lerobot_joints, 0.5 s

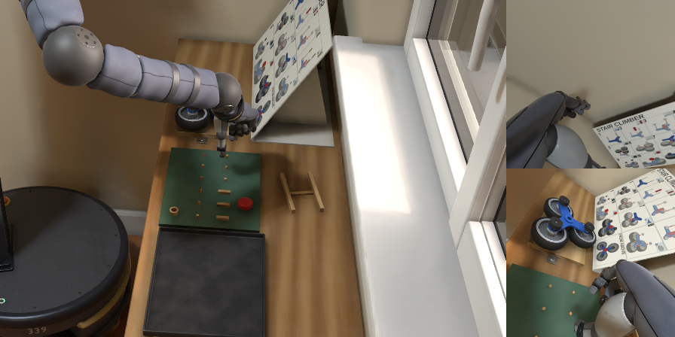R joints 27 70 -57 92 105 -38 -60, 446 -355 837, 0 0 -100, 54 84 0, 27, tips 15 18 124, 15 75 125, 7 43 74, -10 40 66, -21 39 60. L joints 87 -7 -36 71 26 -115 41, 610 -23 1313, 0 0 -100, -100 0 0, 96, tips 15 12 123, 21 -106 124, 4 -106 125, -13 -107 122, -28 -104 102. Torso joints 782. Camera 111 -1605 1815, 24 74 -63, 97 -24 8
{"right_j1.pos": 27.5, "right_j2.pos": 70.3, "right_j3.pos": -57.1, "right_j4.pos": 92.1, "right_j5.pos": 104.9, "right_j6.pos": -38.3, "right_j7.pos": -59.8, "right_grip.pos": 28, "right_thumb_x.pos": 15.2, "right_thumb_y.pos": 17.5, "right_thumb_z.pos": 124.4, "right_index_x.pos": 14.7, "right_index_y.pos": 75.3, "right_index_z.pos": 125.2, "right_middle_x.pos": 6.6, "right_middle_y.pos": 43.1, "right_middle_z.pos": 74.2, "right_ring_x.pos": -9.6, "right_ring_y.pos": 40.3, "right_ring_z.pos": 65.8, "right_little_x.pos": -21.4, "right_little_y.pos": 38.8, "right_little_z.pos": 59.5, "left_j1.pos": 87.0, "left_j2.pos": -6.6, "left_j3.pos": -36.4, "left_j4.pos": 71.5, "left_j5.pos": 25.9, "left_j6.pos": -115.1, "left_j7.pos": 41.2, "left_grip.pos": 100, "left_thumb_x.pos": 15.0, "left_thumb_y.pos": 12.0, "left_thumb_z.pos": 123.1, "left_index_x.pos": 21.1, "left_index_y.pos": -105.7, "left_index_z.pos": 124.2, "left_middle_x.pos": 4.0, "left_middle_y.pos": -106.2, "left_middle_z.pos": 125.3, "left_ring_x.pos": -12.5, "left_ring_y.pos": -106.9, "left_ring_z.pos": 121.5, "left_little_x.pos": -28.1, "left_little_y.pos": -104.4, "left_little_z.pos": 102.2, "t1.pos": 782.3}

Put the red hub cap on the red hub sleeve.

{"right_j1.pos": 27.8, "right_j2.pos": 67.4, "right_j3.pos": -52.3, "right_j4.pos": 67.6, "right_j5.pos": 121.5, "right_j6.pos": -53.0, "right_j7.pos": -88.0, "right_grip.pos": 28, "right_thumb_x.pos": 15.3, "right_thumb_y.pos": 17.6, "right_thumb_z.pos": 124.2, "right_index_x.pos": 14.4, "right_index_y.pos": 76.6, "right_index_z.pos": 125.3, "right_middle_x.pos": 6.6, "right_middle_y.pos": 43.1, "right_middle_z.pos": 74.2, "right_ring_x.pos": -9.7, "right_ring_y.pos": 40.3, "right_ring_z.pos": 65.8, "right_little_x.pos": -21.1, "right_little_y.pos": 38.6, "right_little_z.pos": 59.0, "left_j1.pos": 87.1, "left_j2.pos": -6.6, "left_j3.pos": -36.4, "left_j4.pos": 71.4, "left_j5.pos": 26.0, "left_j6.pos": -115.2, "left_j7.pos": 41.1, "left_grip.pos": 100, "left_thumb_x.pos": 15.0, "left_thumb_y.pos": 12.0, "left_thumb_z.pos": 123.1, "left_index_x.pos": 21.1, "left_index_y.pos": -105.7, "left_index_z.pos": 124.2, "left_middle_x.pos": 4.0, "left_middle_y.pos": -106.2, "left_middle_z.pos": 125.3, "left_ring_x.pos": -12.5, "left_ring_y.pos": -106.9, "left_ring_z.pos": 121.5, "left_little_x.pos": -28.1, "left_little_y.pos": -104.4, "left_little_z.pos": 102.2, "t1.pos": 781.7}
